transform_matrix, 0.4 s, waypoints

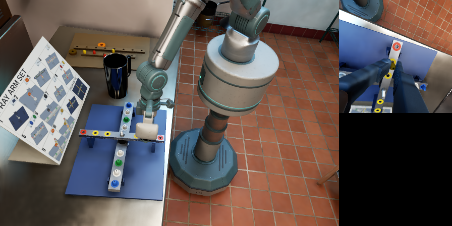R 350 484 1014, -2 16 -99, -12 98 16, 13. Base. Camera 266 1017 1777, 2 -65 -76, -98 -15 10
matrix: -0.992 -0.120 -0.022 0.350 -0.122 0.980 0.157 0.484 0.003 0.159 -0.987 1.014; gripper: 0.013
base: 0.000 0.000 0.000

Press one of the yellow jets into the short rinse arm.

matrix: -0.992 -0.119 -0.026 0.350 -0.122 0.961 0.248 0.486 -0.004 0.250 -0.968 1.010; gripper: 0.009
